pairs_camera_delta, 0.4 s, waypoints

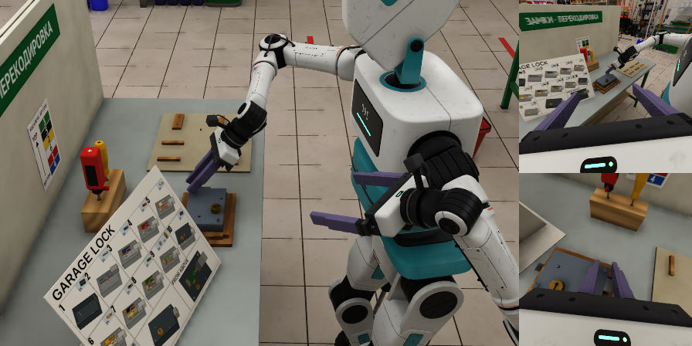R -182 30 1610, -63 68 36, -18 -58 79, 28. L 156 48 1156, -64 -6 77, 67 -54 52, 128. Base. Camera 1043, 0 -81 -59

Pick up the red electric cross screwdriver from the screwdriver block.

R: position x=-33 y=-26 z=-33 rotation rx=-0.1 ry=+0.5 rz=+2.2 grip=+42 | L: position x=+0 y=+0 z=+0 | base forward=+0 left=+0 turn_left=+0.0
